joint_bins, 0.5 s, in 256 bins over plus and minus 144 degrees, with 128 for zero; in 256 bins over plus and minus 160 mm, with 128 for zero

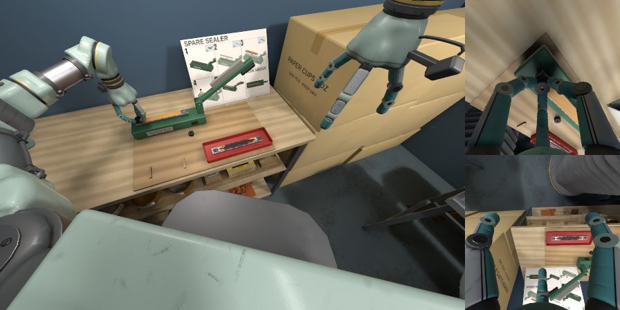R joints 113 36 -80 106 -115 136 114, 423 -159 329, 0 0 -100, 0 100 0, 142, tips 0 -82 147, 71 41 147, -71 41 147. L joints 82 66 -80 80 -130 112 -2, 495 505 96, 0 0 -100, 93 37 0, 19, tips 0 17 147, 15 -9 147, -15 -9 146. Torso joints 362. Base. Camera 96 17 545, 55 12 -83, 21 -98 0

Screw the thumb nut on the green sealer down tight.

128 128 128 128 128 128 128 255 128 128 128 128 128 128 128 128 128 133 128 121 128 132 125 75 8 128 128 128 128 128 128 128 128 128 128 128 128 128
